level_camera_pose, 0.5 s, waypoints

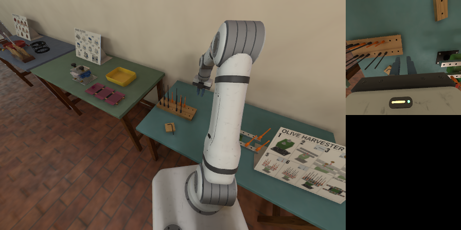R 181 570 627, 1 100 0, 87 -1 -49, 18. Base. Camera 808, 0 79 62, 100 0 0
R545642407501600500587499451018 B500500500

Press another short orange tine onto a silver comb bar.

R524647426500600501587500450018
